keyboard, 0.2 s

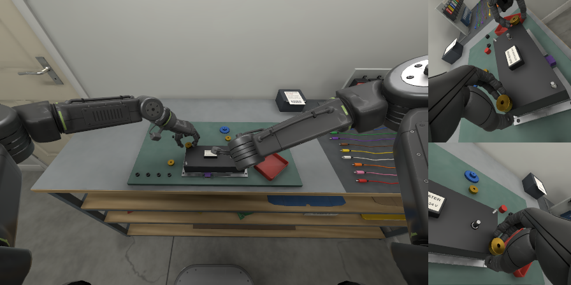R 99 471 321, -2 100 0, 42 1 91, 32, tips 13 17 105, 20 62 105, 5 62 106, -9 34 55, -18 33 50. L -99 470 401, -3 100 0, -97 -3 -26, 31, tips 12 -18 104, 20 -61 105, 6 -61 105, -8 -34 56, -18 -33 50. Base. Head 0 49. Camera 562, 0 75 66, 100 0 0

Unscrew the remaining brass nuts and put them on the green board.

R> d2 e28 l1 L> a1 e18 x1
